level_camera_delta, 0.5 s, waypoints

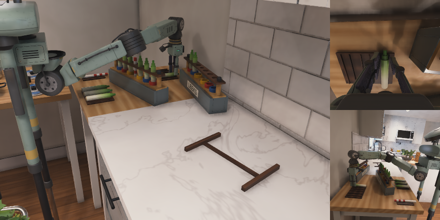R 54 473 1454, 0 100 0, 38 0 -93, 28. Base. Camera 512, 0 44 90, 100 -1 0

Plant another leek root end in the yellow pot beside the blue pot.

R500506500500500500492 B500500500
